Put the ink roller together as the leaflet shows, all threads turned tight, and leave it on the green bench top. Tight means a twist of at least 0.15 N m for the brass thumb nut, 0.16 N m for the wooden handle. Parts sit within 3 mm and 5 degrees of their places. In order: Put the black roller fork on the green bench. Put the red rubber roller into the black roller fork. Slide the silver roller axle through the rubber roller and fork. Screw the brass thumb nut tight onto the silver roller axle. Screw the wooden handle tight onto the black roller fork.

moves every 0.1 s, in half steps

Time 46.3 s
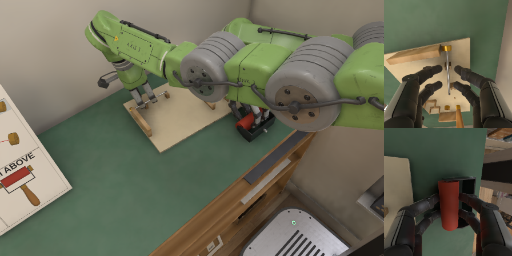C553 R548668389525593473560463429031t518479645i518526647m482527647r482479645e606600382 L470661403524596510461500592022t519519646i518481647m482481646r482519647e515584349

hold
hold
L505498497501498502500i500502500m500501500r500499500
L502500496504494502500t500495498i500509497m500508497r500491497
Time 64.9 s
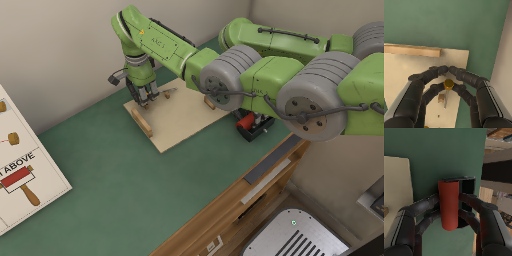C553 R548668389525593473560463429031t518479645i518526647m482526647r482479645e606600382 L468664405500600500437500578000t518508644i518492645m482492644r482510644e523592351

Ri499471489m499470488r499527488 L511480498500498500500t500493497i500510496m500510496r500490496
Ri499471489m499470488r499527488 L514478496500494500500t500485493i500521489m500522489r500478489
Ri499471489m499470488r499527488 L518478494500490500500t500483491i500524486m500525486r500475486
Ri499471489m499470488r499527488 L521480492500486500500t500490496i500514493m500512494r500488494
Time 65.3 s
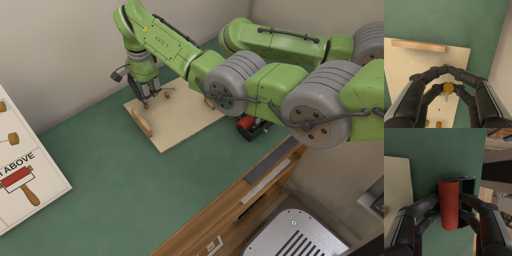C553 R548668389525593473560463429031t518479645i518526647m482526647r482479645e606600382 L471660404500600501433500574000t518505644i518495644m482497643r482505643e525594350

Ri499471489m499470488r499527488 L524482490500480500500t500498499i500504498m500502499r500498499
Ri499471489m499470488r499527488 L525486488499476498500t500502501i500498501m500496502r500504502
Ri499471489m499470488r499527488 L526490485499472498500t500502500i500498501
Ri499471489m499470488r499527488 L528492484500472500500m500497501r500503501
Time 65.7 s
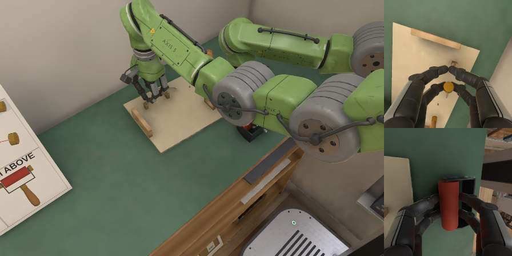C553 R548668389525593473560463429031t518479645i518526647m482526647r482479645e605600382 L475657402500600501420500560000t518508645i518493645m482493645r482509645e529598347

Ri499471489m499470488r499527488 L528496481500472500500t500497499i500504498m500503498r500497498
Ri499471489m499470488r499527488 L527498482499470498500t500489495i500516492m500515492r500485492
Ri499471489m499470488r499527488 L528500484499470498500t500483491i500524485m500525485r500475486
Ri499471489m499470488r499527488 L529502486500470500500t500487493i500519489m500517491r500483491
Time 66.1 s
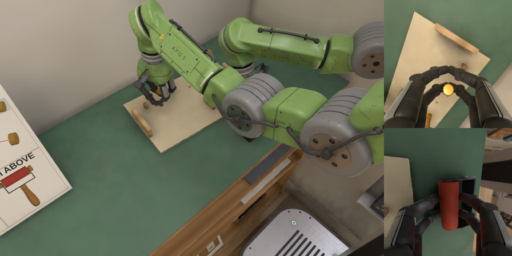C553 R548668389525593473560463429031t518479645i518526647m482526647r482479645e605600382 L481657398500600501409500542000t518505644i518495644m482497642r482505642e534602343

Ri499471489m499470488r499527488 L530504485498470501500t500495497i500509495m500506497r500493497
Ri499471489m499470488r499527488 L530506485499472498500t500502501i500498501m500496502r500504502
Ri499471489m499470488r499527488 L526510485499474498500t500503501i500497501m500495502r500505502
Ri499471489m499470488r499527488 L523512484500476500500
